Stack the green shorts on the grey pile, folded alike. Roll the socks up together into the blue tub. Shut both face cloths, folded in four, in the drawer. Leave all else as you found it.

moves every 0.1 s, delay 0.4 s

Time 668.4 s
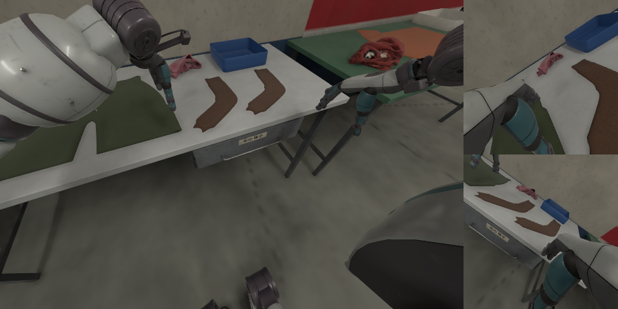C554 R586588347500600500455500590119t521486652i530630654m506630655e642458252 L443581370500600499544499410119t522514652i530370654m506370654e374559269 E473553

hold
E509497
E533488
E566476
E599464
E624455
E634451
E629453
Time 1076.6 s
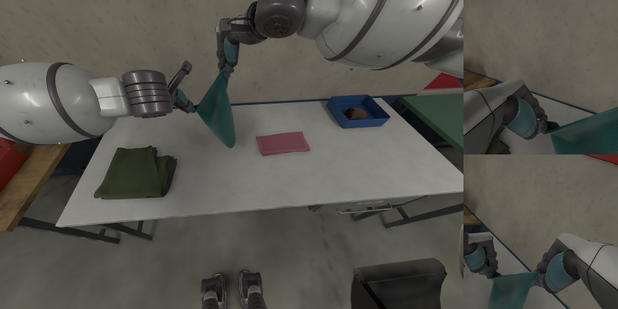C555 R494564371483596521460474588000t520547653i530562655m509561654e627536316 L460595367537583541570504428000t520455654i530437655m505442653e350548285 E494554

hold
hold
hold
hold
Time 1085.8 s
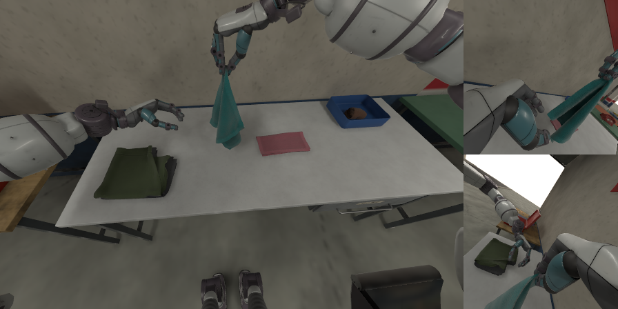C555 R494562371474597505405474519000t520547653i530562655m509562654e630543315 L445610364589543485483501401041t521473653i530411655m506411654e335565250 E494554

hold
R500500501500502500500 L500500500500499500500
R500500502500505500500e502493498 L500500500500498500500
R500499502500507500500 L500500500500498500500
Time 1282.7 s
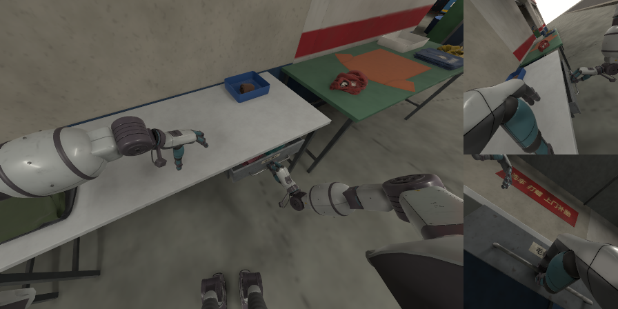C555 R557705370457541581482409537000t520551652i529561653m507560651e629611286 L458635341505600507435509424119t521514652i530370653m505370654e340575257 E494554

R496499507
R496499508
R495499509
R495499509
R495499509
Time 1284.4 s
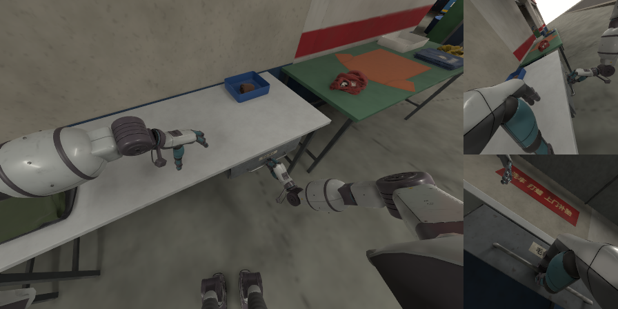C555 R554705376457541581482409537000t520551652i529561653m507560651e626612288 L458635341505600507435509424119t521514652i530370653m505370654e340575257 E494554

R494500513
R493500514
R500501501500500500500
hold
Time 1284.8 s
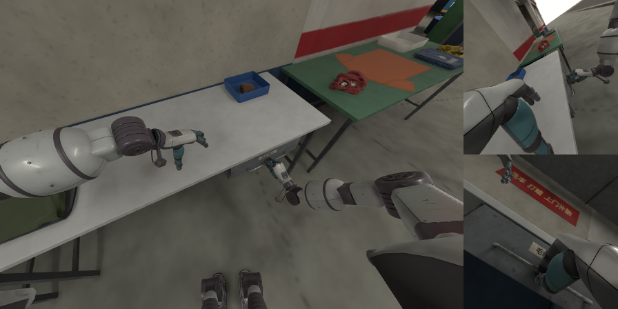C555 R553705377457541581482409536000t520550652i529561653m507560651e625612289 L458635341505600507435509424119t521514652i530370653m505370654e340575258 E494554

hold
R498500502500501499500
hold
hold
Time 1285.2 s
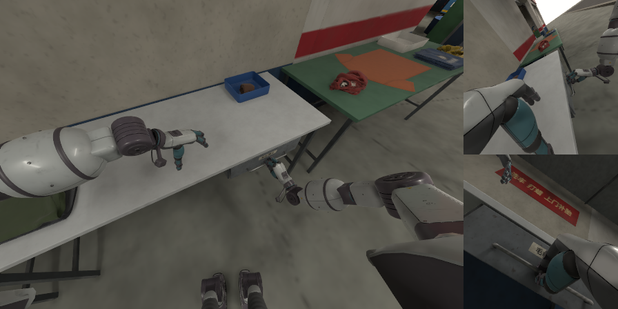C555 R554705377457540581482409536000t520550652i529560653m507559651e625612288 L458635341505600507435509424119t521514652i530370653m505370654e340575257 E494554

hold
hold
hold
hold
hold
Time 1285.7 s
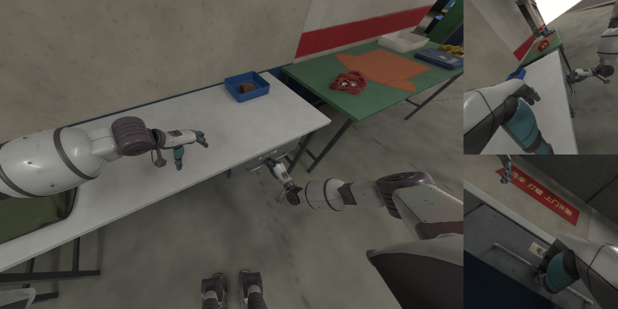C555 R554705377457541581482409537000t520550652i529560653m507559651e626612288 L458635341505600507435509424119t521514652i530370653m505370654e340575257 E494554

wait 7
R500500500500500500500
Ri500481490
Rt505532484m499496497
Rt505531484
Rt505530484i501482491m499497498
hold
Rt502513494i502493497m500499500
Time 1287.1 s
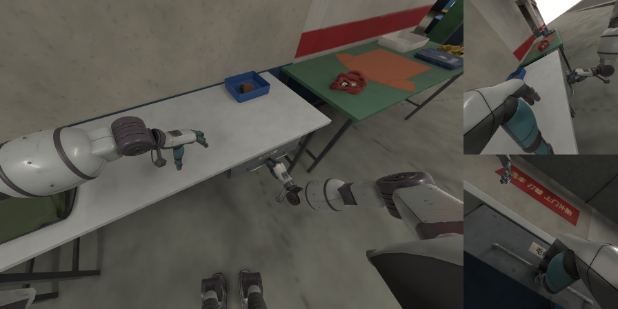C555 R554705376457541580482409537000t520550652i529561653m507559651e626612288 L458635341505600507435509424119t521514652i530370653m505370654e340575257 E494554

Rt499496499i503504501m499502500
Rt498495500i503506502m499503501
Rt498495500i501506502
Ri501506502m500502500
Rt500498500i500505501
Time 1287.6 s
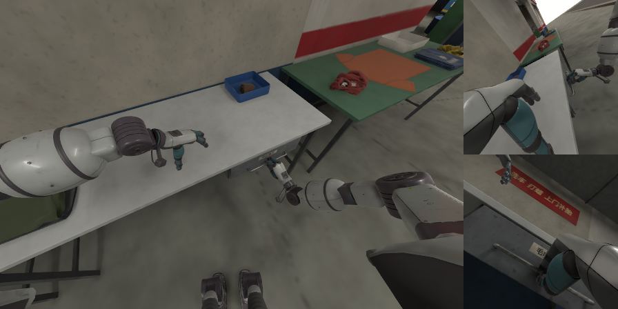C555 R554705377457541580482409537000t519550651i527560652m505559651e626612288 L458635341505600507435509424119t521514652i530370653m505370654e340575257 E494554

Rt501496500i499508501m500505500
Rt502492501i500516502m500512502
Rt502489502i499522503m500516503
Rt502488502i499527503m500516503
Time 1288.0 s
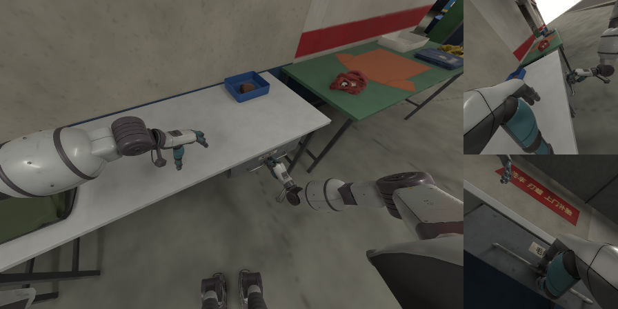C555 R554705376457541580482409537000t517544651i530562652m504562651e626612288 L458635341505600507435509424119t521514652i530370653m505370654e340575257 E494554

Rt502491501i499528502m501518502
Rt501496500i499526501m501518502
Rt501499500i500524502m502517502
Ri500521503m502514503
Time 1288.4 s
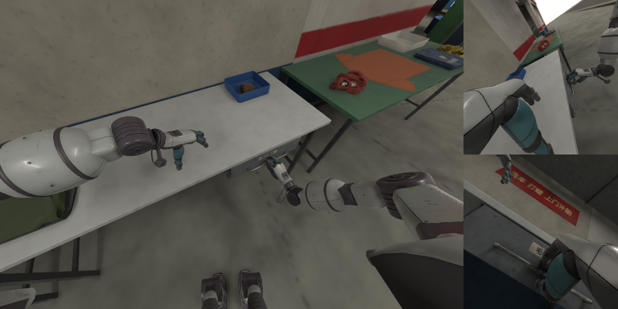C555 R554705376457541580482409537014t519537652i530571652m504571652e626612288 L458635341505600507435509424119t521514652i530370653m505370654e340575257 E494554

hold
Ri500518503
Rt501501501m500509504
Ri501517504
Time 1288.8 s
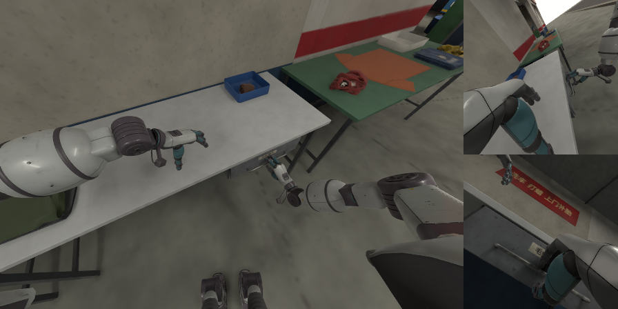C555 R554706375457541580482409537036t521529653i529585652m506585652e626612287 L458635341505600507435509424119t521514652i530370653m505370654e340575257 E494554

hold
Rm499508504
hold
Rm499507503
Rm499507503
